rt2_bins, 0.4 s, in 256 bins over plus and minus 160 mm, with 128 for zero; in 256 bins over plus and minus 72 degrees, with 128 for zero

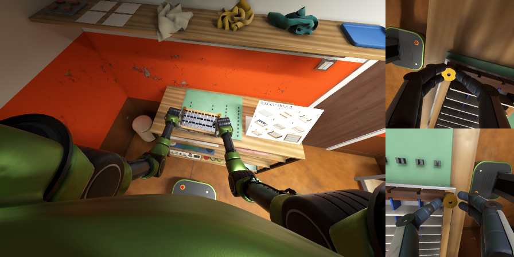R 556 -93 885, -8 -1 -100, -99 -14 9, 31, tips 0 -25 145, 12 23 146, -12 24 147. L 574 213 882, -9 -1 -100, 99 13 -9, 15, tips 0 18 145, 12 -14 146, -12 -16 147. Base. Camera 96 13 1789, 45 8 -89, 18 -98 0

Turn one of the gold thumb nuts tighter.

0 128 128 128 128 128 125 202 128 131 128 128 125 128 128 124 127 128 128 129 128 128 130 254 128 133 131 128 125 130 128 124 130 128 128 128
